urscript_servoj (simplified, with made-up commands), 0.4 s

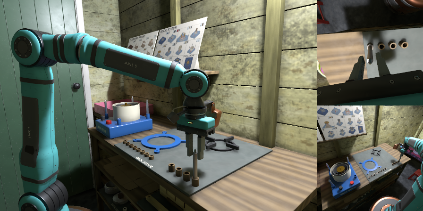R joints 48 2 106 0 72 -58, 464 -448 118, 0 0 -100, -17 99 0, 29. Camera 25 -885 391, 56 81 -18, 82 -58 -4
servoj([0.8375, 0.0333, 1.8558, -0.0012, 1.2512, -1.0100])
rq_move(188)

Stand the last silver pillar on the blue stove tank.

servoj([0.8385, 0.0369, 1.8709, -0.0009, 1.2318, -1.0113])
